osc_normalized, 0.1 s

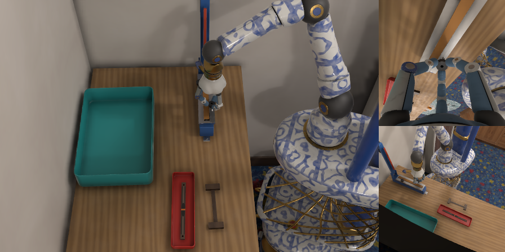R 468 74 107, 1 0 -100, -94 -34 -1, 19, tips 0 -17 146, 15 8 147, -15 8 146. Camera 159 1132 1448, 21 -56 -80, -94 -33 -2

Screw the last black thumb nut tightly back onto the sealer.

[-0.001, 0.000, -0.005, -0.003, 0.001, 0.022, 0.95, 0.000, 0.000, 0.000, 0.000, 0.000, 0.000, 0.000, 0.000, 0.000]
